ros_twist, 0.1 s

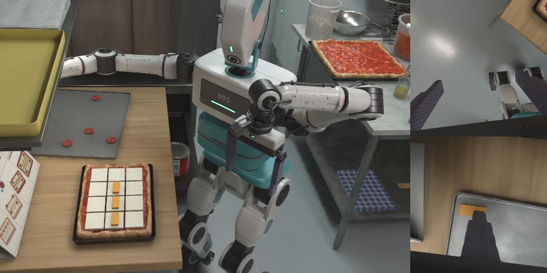R 537 -604 44, 10 -12 -99, -75 -66 0, 0. L 407 287 303, 0 0 -100, 0 -100 0, 128. Base. Camera 1241 739 1114, -65 -48 -59, -63 77 7

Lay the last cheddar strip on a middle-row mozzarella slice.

right_twist: {linear: {x: 0.028, y: -0.034, z: -0.006}, angular: {x: -0.01, y: -0.08, z: 0.01}}
right_gripper: {position: 0.000}
left_twist: {linear: {x: 0.000, y: 0.000, z: 0.000}, angular: {x: 0.00, y: 0.00, z: 0.00}}
left_gripper: {position: 0.128}
cmd_vel: {linear: {x: 0.000, y: 0.000}, angular: {z: 0.00}}
